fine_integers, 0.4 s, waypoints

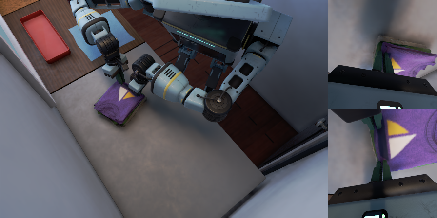R 375 -249 842, 11 24 -96, 99 -9 9, 5. L 389 -150 842, 7 -15 -99, 99 -10 9, 5. Base. Camera 833 185 1827, -39 -18 -90, -47 88 2
37520,-24910,84156,-22188,-20420,-3718,506,38906,-15010,84207,22172,19918,-729,540,0,0,0

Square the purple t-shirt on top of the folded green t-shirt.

37700,-24982,83911,-22272,-20498,-3800,674,39084,-14998,83875,22064,19879,-595,670,14,11,-8
